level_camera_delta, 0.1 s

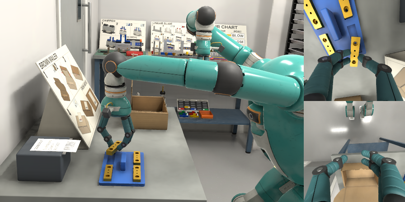R 203 277 1308, 0 100 0, 4 0 -100, 33, tips 0 -25 145, 12 25 146, -12 25 146. L -85 409 932, 3 100 -1, -95 3 30, 15, tips 0 16 145, 12 -16 146, -12 -16 146. Base. Camera 451, 1 28 96, 100 -5 0

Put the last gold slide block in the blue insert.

R500500500500500500501t500500500i500500500m500500500 L493507484499472500486t500493497i500505498m500505499 B500500500
